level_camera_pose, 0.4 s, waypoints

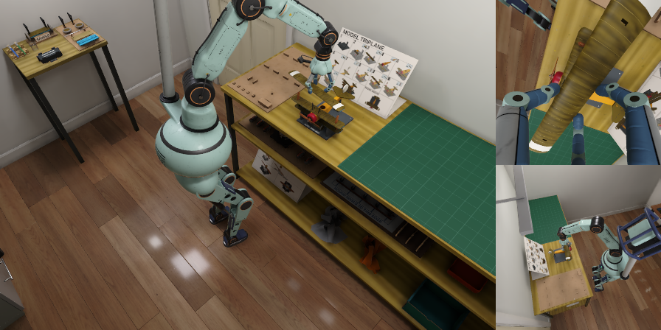R 259 1011 1270, -4 100 -2, 81 4 58, 60, tips 0 -40 147, 32 19 147, -32 19 146. Base. Camera 2016, -3 77 64, 100 4 0
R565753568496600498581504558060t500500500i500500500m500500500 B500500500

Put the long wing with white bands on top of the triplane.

R567760559497600497574504567045t500506499i498497499m501497500 B499500500
